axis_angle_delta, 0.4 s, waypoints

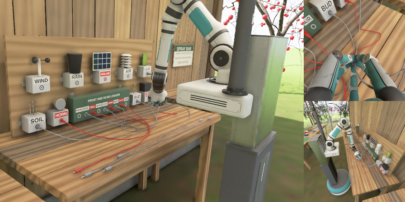R 499 -128 115, 41 -55 -73, -82 12 -56, 7, tips 0 -12 141, 9 -3 146, 7 8 143, -8 9 143, -12 -3 145. Base. Camera -370 1099 514, 58 -78 -25, -79 -60 6

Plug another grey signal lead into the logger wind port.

position: 7.2 12.6 -1.4; rotation: 0.09 -0.46 0.88 25.1; gripper: 1.7; thumb: 0.0 1.8 -1.3; index: -3.7 1.2 -3.5; middle: -2.0 -2.6 -2.8; ring: 2.0 -2.6 -2.7; little: 3.7 1.1 -3.4
base: 0.0 0.0 0.0
